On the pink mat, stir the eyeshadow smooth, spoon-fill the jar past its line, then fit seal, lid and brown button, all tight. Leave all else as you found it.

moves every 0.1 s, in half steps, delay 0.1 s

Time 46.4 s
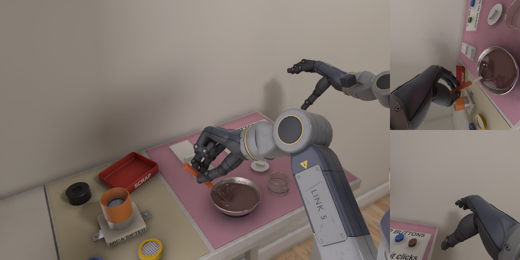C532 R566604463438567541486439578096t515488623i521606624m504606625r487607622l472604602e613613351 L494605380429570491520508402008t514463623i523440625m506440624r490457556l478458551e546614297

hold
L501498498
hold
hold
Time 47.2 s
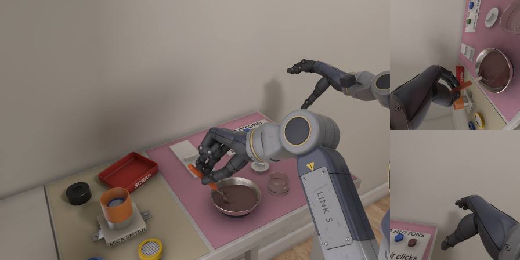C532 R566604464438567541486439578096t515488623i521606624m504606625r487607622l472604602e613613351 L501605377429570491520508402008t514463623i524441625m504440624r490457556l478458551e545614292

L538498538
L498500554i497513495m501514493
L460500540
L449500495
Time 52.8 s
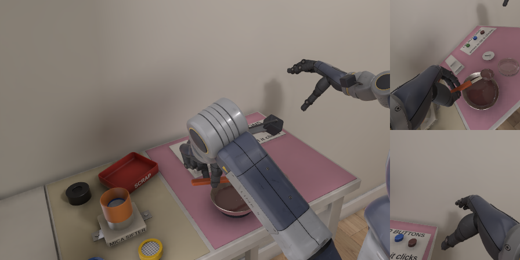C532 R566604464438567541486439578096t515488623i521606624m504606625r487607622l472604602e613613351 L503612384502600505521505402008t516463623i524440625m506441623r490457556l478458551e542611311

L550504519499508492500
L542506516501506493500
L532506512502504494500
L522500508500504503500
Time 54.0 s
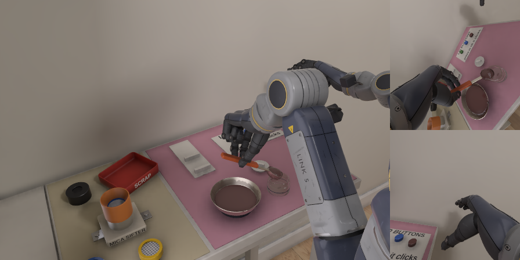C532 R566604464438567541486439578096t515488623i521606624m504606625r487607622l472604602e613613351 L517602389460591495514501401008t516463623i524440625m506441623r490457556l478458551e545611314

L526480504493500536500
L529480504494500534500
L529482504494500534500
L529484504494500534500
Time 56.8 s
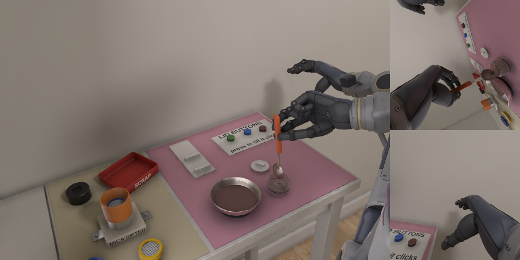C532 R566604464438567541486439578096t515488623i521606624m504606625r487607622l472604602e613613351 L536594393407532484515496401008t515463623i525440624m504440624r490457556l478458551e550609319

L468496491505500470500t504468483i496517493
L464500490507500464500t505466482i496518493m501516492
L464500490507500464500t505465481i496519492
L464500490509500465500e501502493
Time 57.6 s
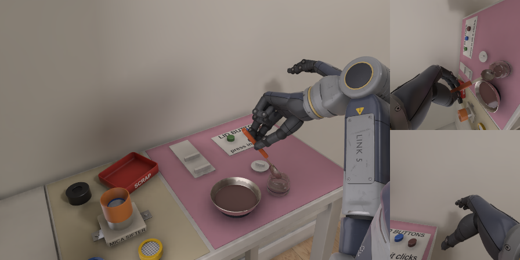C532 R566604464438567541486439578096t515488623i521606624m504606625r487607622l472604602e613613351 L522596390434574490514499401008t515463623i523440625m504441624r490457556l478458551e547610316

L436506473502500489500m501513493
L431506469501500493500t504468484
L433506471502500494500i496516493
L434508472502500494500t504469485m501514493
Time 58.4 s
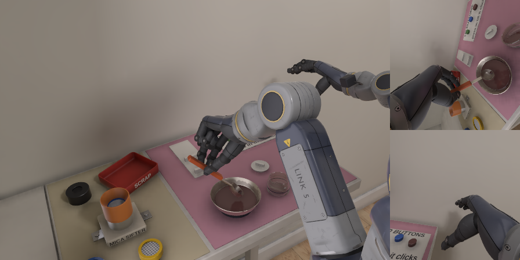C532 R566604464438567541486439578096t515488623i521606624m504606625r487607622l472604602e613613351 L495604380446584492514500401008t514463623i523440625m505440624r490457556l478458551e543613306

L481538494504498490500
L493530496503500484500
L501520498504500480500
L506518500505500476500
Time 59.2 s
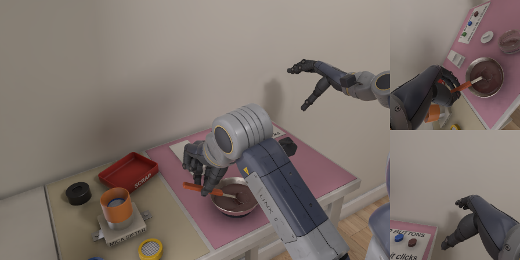C532 R566604464438567541486439578096t515488623i521606624m504606625r487607622l472604602e613613351 L496615380477597499515502401008t514463623i523440625m505440624r490457556l478458551e542613305

L500516497504500474500
L497510497504500477500
L495504496503500481500
L493492496503500487500
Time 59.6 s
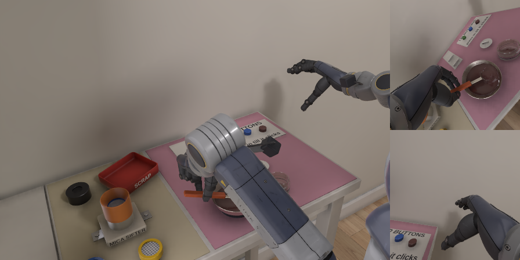C532 R566604464438567541486439578096t515488623i521606624m504606625r487607622l472604602e613613351 L496618380494600502515503401008t514463623i523440625m505440624r490457556l478458551e541612307

L490484496502500491500
L487480497
L486480495
L490484496
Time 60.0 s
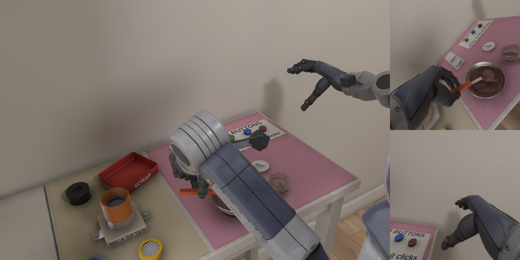C532 R566604464438567541486439578096t515488623i521606624m504606625r487607622l472604602e613613351 L493614379498600503515503401008t514463623i523440625m505440624r490457556l478458551e539611311

L494488498
L497494497
hold
hold
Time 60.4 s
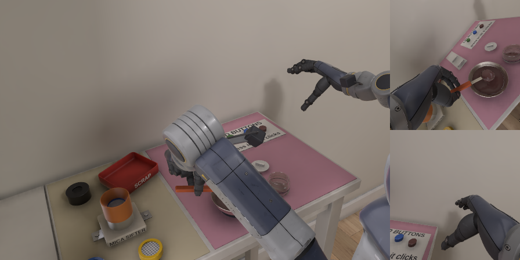C532 R566604464438567541486439578096t515488623i521606624m504606625r487607622l472604602e613613351 L492613379498600503515503401008t514463623i523440625m505440624r490457556l478458551e538611313

hold
hold
hold
L503498500
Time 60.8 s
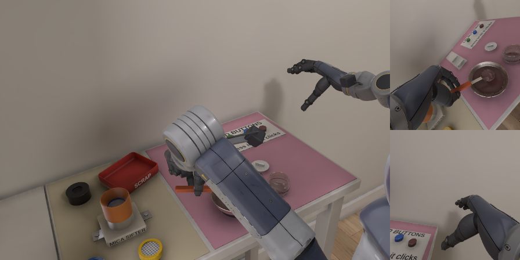C532 R566604464438567541486439578096t515488623i521606624m504606625r487607622l472604602e613613351 L492613379498600503515503401008t514463623i523440625m505440624r490457556l478458551e538611313

hold
hold
hold
hold
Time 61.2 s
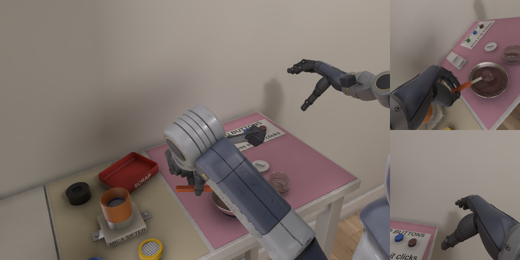C532 R566604464438567541486439578096t515488623i521606624m504606625r487607622l472604602e613613351 L492613379498600503515503401008t514463623i523440625m505440624r490457556l478458551e538611313

L511496502501500498500
L523492507501498496500
L535492512501498493500
L541494517501498493500
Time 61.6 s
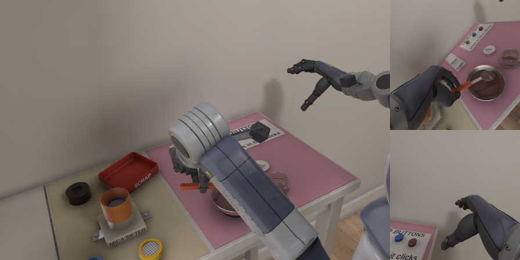C532 R566604464438567541486439578096t515488623i521606624m504606625r487607622l472604602e613613351 L497612381501600503516503401008t514463623i523440625m505440624r490457556l478458551e539611313

L547498519501498493500
L550500519502498491500
L548504518502498491500
L544506517502498491500
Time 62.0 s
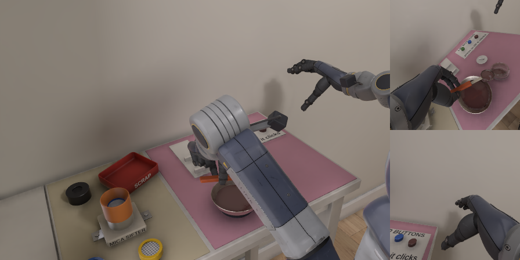C532 R566604464438567541486439578096t515488623i521606624m504606625r487607622l472604602e613613351 L507612386507600504518503402008t514463623i523440625m505440624r490457556l478458551e541611311

L535506515502498494500
L526504510t503469484i497517492m501515492
L517492504498500511500
L510478501495500527500
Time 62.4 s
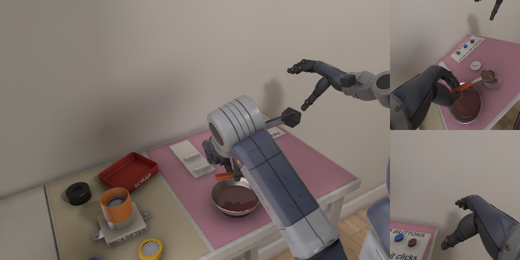C532 R566604464438567541486439578096t515488623i521606624m504606625r487607622l472604602e613613351 L513613389506600505519503402008t514463623i522441624m507440624r490457556l478458551e542612310

L508470499494500534500t505467483i499518492m498516491
L511470499494500534500t506466482i499518492m498517491
L514472502494500534500
L517474502493500536500i496516493
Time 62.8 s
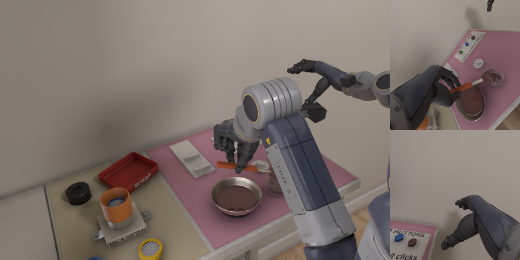C532 R566604464438567541486439578096t515488623i521606624m504606625r487607622l472604602e613613351 L515606389476597499518503402008t513463623i525442624m507440624r490457556l478458551e543611312

L518474500493500536500t506467483i496515494
L521476503494500534500t506468484e514496512
L524478503492500533500
L527480502492500533500t506470485i496514494m498516492
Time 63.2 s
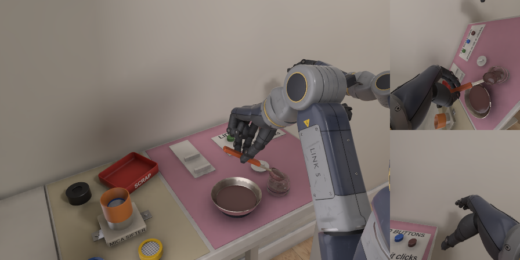C532 R566604464438567541486439578096t515488623i521606624m504606625r487607622l472604602e613613351 L518601390455589494517502402008t513463623i525442624m508440624r490457556l478458551e545611314

L529482504494500534500t506471486i496513494
L530486505494500534500t506472487
L531486504494500534500m497515492
L531486504494500534500t505471486i498515494
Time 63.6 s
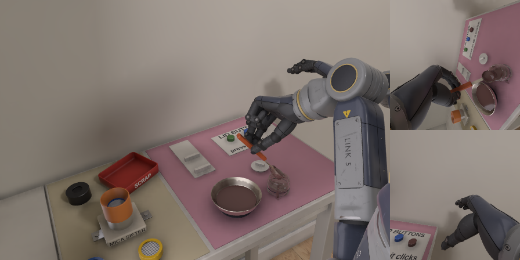C532 R566604464438567541486439578096t515488623i521606624m504606625r487607622l472604602e613613351 L524597391433573490517502401008t515464623i523441624m508440623r490457556l478458551e547610316

L533490505494500534500t505469485i498516494m497516492
L533492505492500533500t505467483i498517493
L534494503492500533500
L536496505494500534500
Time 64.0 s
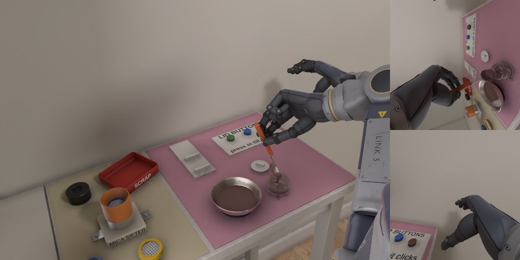C532 R566604464438567541486439578096t515488623i521606624m504606625r487607622l472604602e613613351 L531594392416552486516501401008t515463623i525441625m505440623r490457556l478458551e549609318

L536498505494500534500t505469484i496516493m500515492
L531500504494500532500
L520500501496500520500t505470485i496515494m500514493
hold
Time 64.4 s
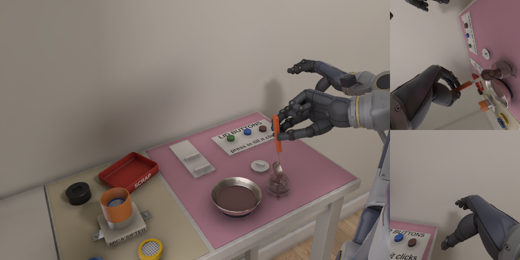C532 R566604464438567541486439578096t515488623i521606624m504606625r487607622l472604602e613613351 L537593393406532485516500401008t515463623i523440625m506440623r490457556l478458551e550609319

Li498516493m499515492
hold
hold
hold
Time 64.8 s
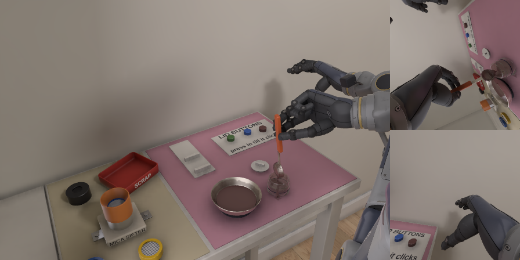C532 R566604464438567541486439578096t515488623i521606624m504606625r487607622l472604602e613613351 L537593393406532485516500401008t515464623i524441624m507440623r490457556l478458551e550609319

hold
L498500496
Li497515494
hold
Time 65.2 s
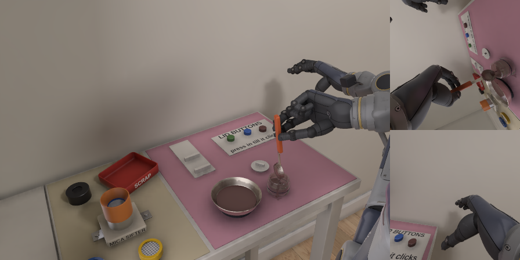C532 R566604464438567541486439578096t515488623i521606624m504606625r487607622l472604602e613613351 L537593393406532485516500401008t515464623i525441624m508440623r490457556l478458551e550609319

hold
hold
Lt505471486i496514495m498515493
hold
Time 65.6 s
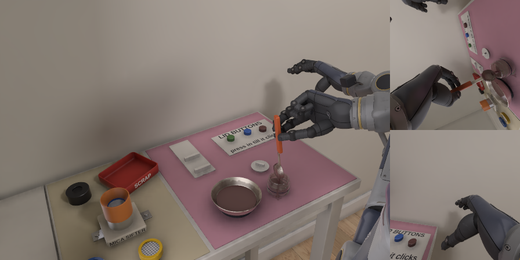C532 R566604464438567541486439578096t515488623i521606624m504606625r487607622l472604602e613613351 L537593393406532485516500401008t516463623i525441625m508440623r490457556l478458551e550609319

L488498495503500487500
L473498492505500473500t504472487i498515494m498514493
L463498491506500466500t503473488i498514494m498513494
L463498491507500464500t503474488
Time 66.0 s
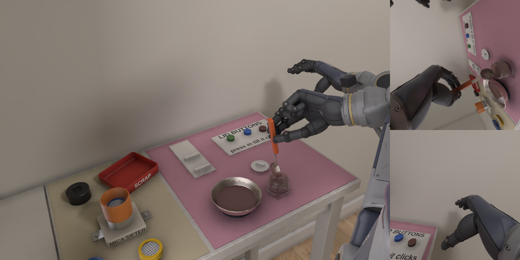C532 R566604464438567541486439578096t515488623i521606624m504606625r487607622l472604602e613613351 L532594392413548486516500401008t516464623i524440625m507441624r490457556l478458551e549609318

L464500490509500465500t503475489i497513495m498512494
L465502491509500465500
L465504491506500466500t503472487i497514494
L465506488506500466500
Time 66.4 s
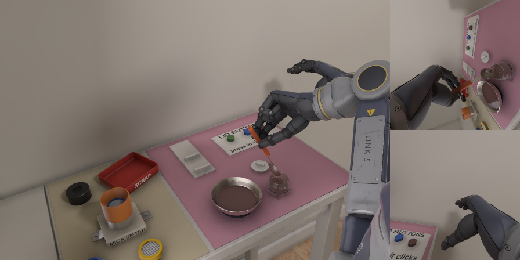C532 R566604464438567541486439578096t515488623i521606624m504606625r487607622l472604602e613613351 L524595391430570489517501401008t516464623i524440625m506441624r490457556l478458551e547610317

L455506482505500476500t503471486i498515494m499513493
L440506474503500487500t504469484i498517493m499514492
L433506471502500491500t504466483i497519492m499516492
L431506469502500494500i496518493
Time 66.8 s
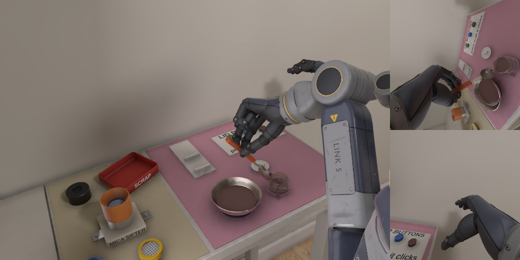C532 R566604464438567541486439578096t515488623i521606624m504606625r487607622l472604602e613613351 L512597386440580491517502401008t516464623i524440625m506441623r490457556l478458551e544611312

L433508471502500494500
L436510473501500493500t504467484
L445518478501500493500t504469485m500515493
L456528483502500491500t503470486m500514493
